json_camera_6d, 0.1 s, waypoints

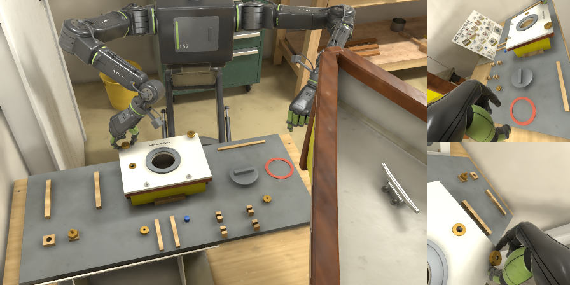R -291 6 1365, -8 60 79, -91 28 -31, 20, tips 14 23 124, 15 71 125, 7 44 67, -10 41 60, -22 40 54. L 267 -60 1355, -1 72 70, 66 -52 54, 22, tips 15 -21 124, 15 -73 125, 7 -43 74, -10 -40 66, -21 -39 60. Base. Camera 1095, 1 -71 -70
{"right": {"position": [-0.291, 0.006, 1.365], "rotation": [0.410, 0.745, -0.526, -0.908, 0.283, -0.309], "gripper": 0.020, "thumb": [0.014, 0.023, 0.124], "index": [0.015, 0.071, 0.125], "middle": [0.007, 0.044, 0.067], "ring": [-0.010, 0.041, 0.060], "little": [-0.022, 0.040, 0.054]}, "left": {"position": [0.267, -0.060, 1.355], "rotation": [-0.751, -0.465, 0.469, 0.660, -0.517, 0.545], "gripper": 0.022, "thumb": [0.015, -0.021, 0.124], "index": [0.015, -0.073, 0.125], "middle": [0.007, -0.043, 0.074], "ring": [-0.010, -0.040, 0.066], "little": [-0.021, -0.039, 0.060]}, "base": [0.000, 0.000, 0.000]}

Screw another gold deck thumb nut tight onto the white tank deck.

{"right": {"position": [-0.289, 0.007, 1.365], "rotation": [0.639, 0.739, -0.216, -0.721, 0.475, -0.505], "gripper": 0.021, "thumb": [0.014, 0.022, 0.124], "index": [0.015, 0.072, 0.125], "middle": [0.007, 0.043, 0.073], "ring": [-0.010, 0.039, 0.064], "little": [-0.021, 0.038, 0.057]}, "left": {"position": [0.267, -0.060, 1.355], "rotation": [-0.746, -0.465, 0.476, 0.666, -0.512, 0.543], "gripper": 0.023, "thumb": [0.015, -0.020, 0.124], "index": [0.015, -0.073, 0.125], "middle": [0.007, -0.043, 0.074], "ring": [-0.010, -0.041, 0.065], "little": [-0.021, -0.039, 0.060]}, "base": [0.000, 0.000, -0.001]}
